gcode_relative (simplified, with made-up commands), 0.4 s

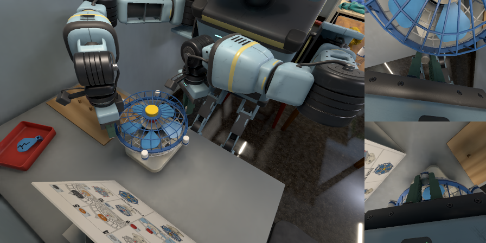R 583 -172 178, 2 0 -100, -50 -87 -1, 17. L 361 -46 177, 1 -1 -100, -50 -87 0, 17. Base. Camera 789 164 644, -59 -31 -75, -55 83 10

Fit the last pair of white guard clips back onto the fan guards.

T1 G91 G1 X-0.6 Y-0.1 Z14.9 A0.0 B0.0 C0.0 S0.0
T2 G91 G1 X0.7 Y0.1 Z14.7 A0.0 B0.0 C0.0 S0.0
